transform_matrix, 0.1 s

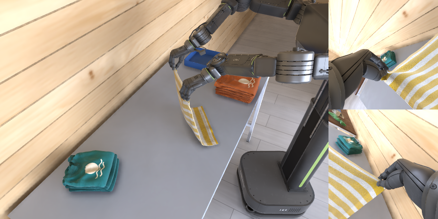R 702 -77 323, 27 7 -96, 93 22 28, 0, tips 14 31 106, 19 43 106, 3 41 106, -11 38 102, -23 40 92. L 649 144 322, 27 7 -96, -93 -22 -28, 0, tips 10 -39 102, 18 -46 106, 3 -49 106, -11 -40 103, -23 -40 92. Base. Camera 684 932 981, 6 -73 -68, -100 -3 -5
right matrix: -0.234 0.934 0.271 0.702 0.972 0.224 0.069 -0.077 0.004 0.280 -0.960 0.323; gripper: 0.000; thumb: 0.014 0.031 0.106; index: 0.019 0.043 0.106; middle: 0.003 0.041 0.106; ring: -0.011 0.038 0.102; little: -0.023 0.040 0.092
left matrix: 0.231 -0.935 0.269 0.649 -0.973 -0.221 0.068 0.144 -0.005 -0.278 -0.961 0.322; gripper: 0.000; thumb: 0.010 -0.039 0.102; index: 0.018 -0.046 0.106; middle: 0.003 -0.049 0.106; ring: -0.011 -0.040 0.103; little: -0.023 -0.040 0.092
base: 0.000 0.000 0.000

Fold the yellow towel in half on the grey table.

right matrix: -0.235 0.926 0.295 0.724 0.972 0.224 0.069 -0.072 -0.002 0.303 -0.953 0.304; thumb: 0.017 0.067 0.086; index: 0.015 0.022 0.095; middle: 0.004 0.031 0.100
left matrix: 0.231 -0.928 0.293 0.670 -0.973 -0.221 0.068 0.149 0.001 -0.301 -0.954 0.303; thumb: 0.016 -0.061 0.089; index: 0.017 -0.028 0.097; middle: 0.004 -0.037 0.101; ring: -0.011 -0.039 0.103
